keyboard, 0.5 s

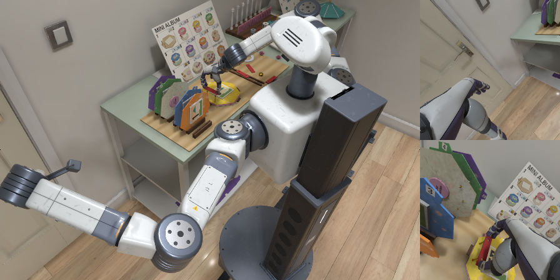R 17 834 1120, 0 100 0, -76 0 65, 57, tips 14 9 124, 24 80 126, 7 83 125, -10 42 57, -22 42 51. L -410 702 447, 0 100 0, 58 0 -81, 96, tips 15 12 123, 21 -106 124, 4 -106 125, -13 -107 122, -28 -104 102. Base. Camera 925, 1 72 69, 100 -1 0

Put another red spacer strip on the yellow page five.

R> a2 f40 w1 k2 e1 j2 x22
